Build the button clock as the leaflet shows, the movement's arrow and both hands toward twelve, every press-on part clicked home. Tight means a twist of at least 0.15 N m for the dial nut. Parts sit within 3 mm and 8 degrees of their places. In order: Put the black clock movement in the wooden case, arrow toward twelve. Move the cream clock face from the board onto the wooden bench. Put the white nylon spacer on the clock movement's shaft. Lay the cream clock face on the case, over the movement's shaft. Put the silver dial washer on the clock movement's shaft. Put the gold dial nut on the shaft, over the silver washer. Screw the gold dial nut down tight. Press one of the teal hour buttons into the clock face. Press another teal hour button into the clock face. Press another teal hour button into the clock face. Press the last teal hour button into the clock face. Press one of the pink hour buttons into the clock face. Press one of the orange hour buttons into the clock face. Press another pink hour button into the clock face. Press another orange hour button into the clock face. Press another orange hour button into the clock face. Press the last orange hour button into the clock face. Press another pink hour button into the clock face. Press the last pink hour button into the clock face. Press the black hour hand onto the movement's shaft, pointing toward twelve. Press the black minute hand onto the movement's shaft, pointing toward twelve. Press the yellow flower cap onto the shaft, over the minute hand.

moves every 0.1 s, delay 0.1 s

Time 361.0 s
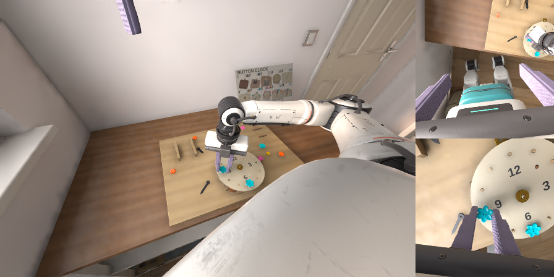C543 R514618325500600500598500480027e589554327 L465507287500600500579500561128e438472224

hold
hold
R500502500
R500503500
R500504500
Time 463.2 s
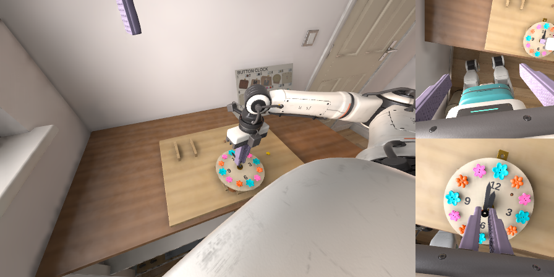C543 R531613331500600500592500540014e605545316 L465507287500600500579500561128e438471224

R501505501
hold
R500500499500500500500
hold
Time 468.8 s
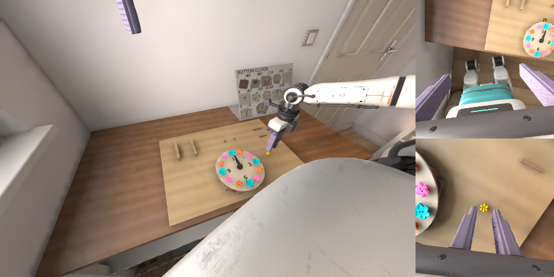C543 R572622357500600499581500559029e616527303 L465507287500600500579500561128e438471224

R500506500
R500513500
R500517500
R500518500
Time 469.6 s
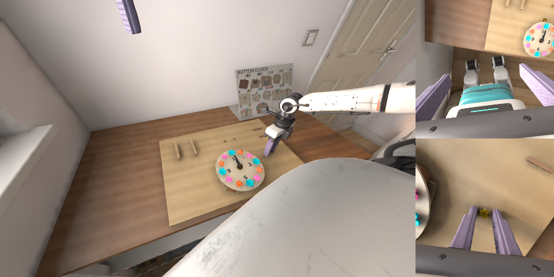C543 R572631357500600500581500559029e614530305 L465507287500600500579500561128e438471224

hold
hold
R500500500500500500481
hold
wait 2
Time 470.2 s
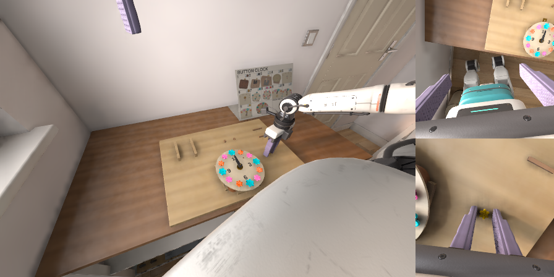C543 R572631357500600500581500559029e614530305 L465507287500600500579500561128e438471224

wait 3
R500500500500500500493
hold
hold
R499492499
R497483498
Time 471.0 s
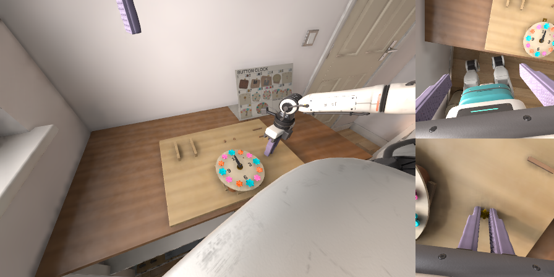C543 R572631357500600499581500559016e614530305 L465507287500600500579500561128e438471224

R489475493500498500500
R478471486500496500500
R469473480500495500500
R464479476499494500500
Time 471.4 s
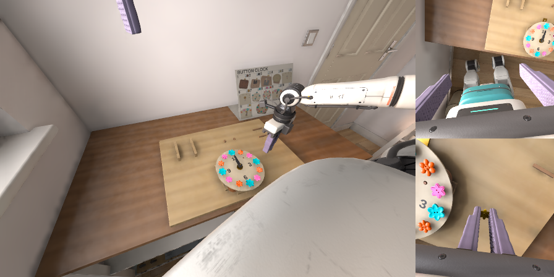C543 R565619353500600501579499562016e615527303 L465507287500600500579500561128e438471224

R460485475499493500500
R459489475500493500500
R459492474500493500500
R460495474499493501500
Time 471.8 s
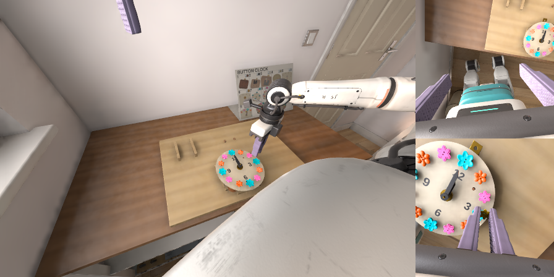C543 R548613341501600501572499570016e614531306 L465507287500600500579500561128e438471224

R464499477499493501500
R471502483499495500500
R483505490500497500500
R494508496
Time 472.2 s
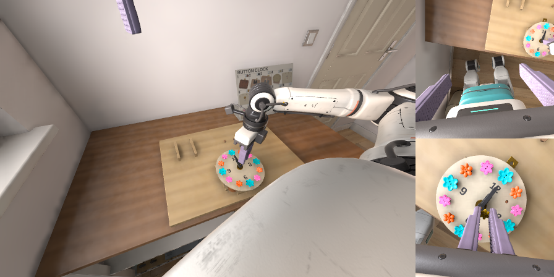C543 R533613332500600500565500576016e607542315 L465507287500600500579500561128e438471224

R499506498
hold
R500500500
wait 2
R500502500
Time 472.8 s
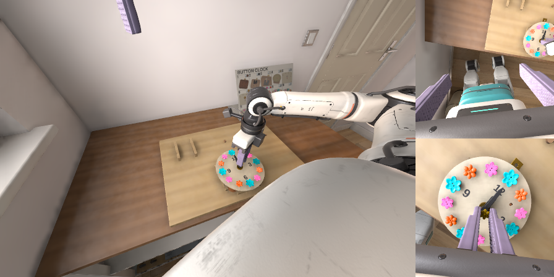C543 R533615332500600500565500576016e606544315 L465507287500600500579500561128e438471224

R499504500
R499505500
R500505500
R501504500
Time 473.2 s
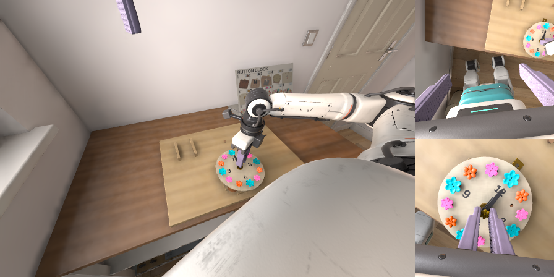C543 R532616332500600500565500576016e606545316 L465507287500600500579500561128e438471224

hold
R500501500
hold
hold
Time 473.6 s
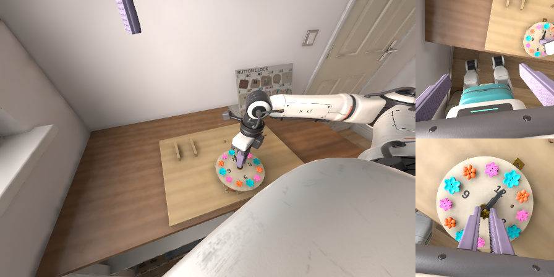C543 R532617332500600500565500576016e606545316 L465507287500600500579500561128e438471224

hold
R500501500
R500503500
R500505500
R500507500
hold
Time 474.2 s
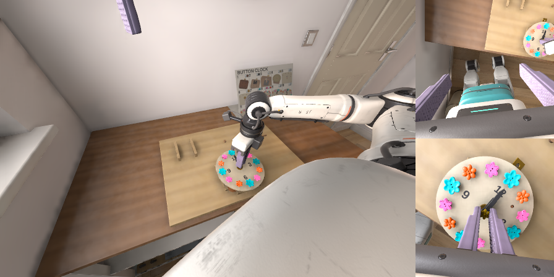C543 R532618332500600501565500576016e606545316 L465507287500600500579500561128e438472225

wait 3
R501503500
R501500500
R500498500
R500497500
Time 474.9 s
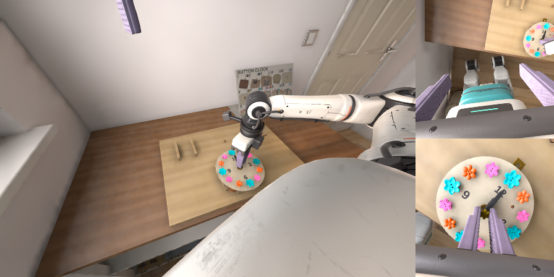C543 R533618332500600500565500576016e606545316 L465507287500600500579500561128e438471224

R500497500500500500500
R500497500
hold
hold
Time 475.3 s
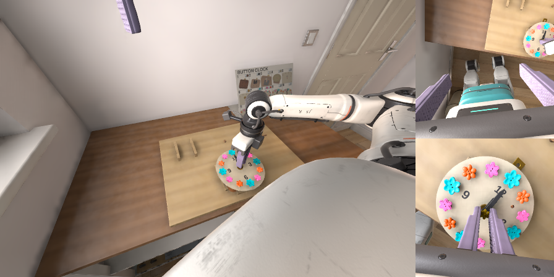C544 R533617331500600500566500575016e606545314 L465506288500600500580500560128e437471226

R500500500
R500501500500500500510
R500501499500500500509
hold
hold
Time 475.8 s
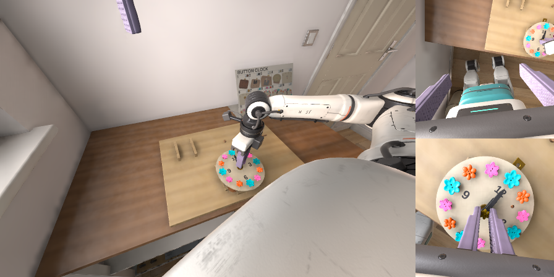C543 R533618332500600500565500576016e606545316 L465507287500600500579500561128e438471224

R500499500
R500494500
R500487499
R501475497
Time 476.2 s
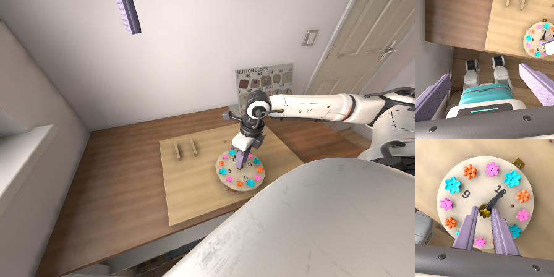C543 R532616331500600500565500576025e606545316 L465507287500600500579500561128e438471224

R502465493500500500525
R503463488
R504466485
R503476487
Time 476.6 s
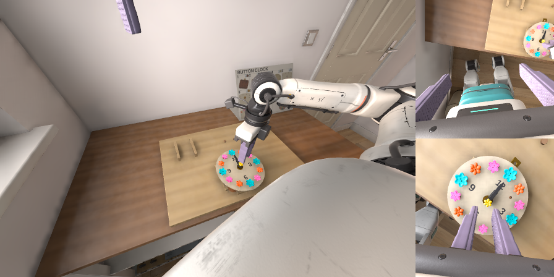C543 R533603328500600501565500576038e607541314 L465507287500600500579500561128e438471224

R502486491
R502494495
hold
hold
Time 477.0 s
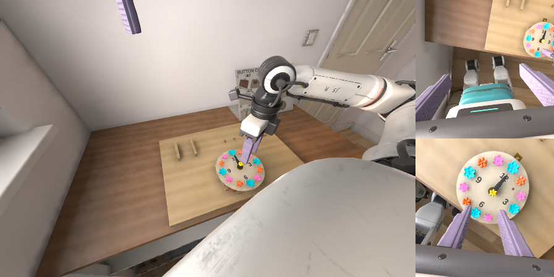C543 R534595324500600501565500576050e608539314 L465507287500600500579500561128e438471224

hold
hold
hold
hold
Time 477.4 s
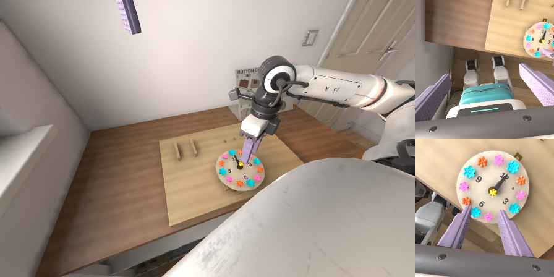C543 R534595324500600500565500576050e608539314 L465507287500600500579500561128e438471224

hold
hold
hold
hold
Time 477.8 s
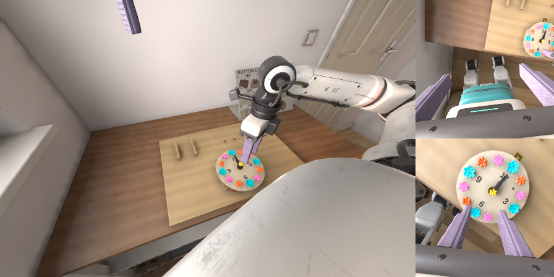C543 R534595324500600500565500576050e608539314 L465507287500600500579500561128e438471224

done
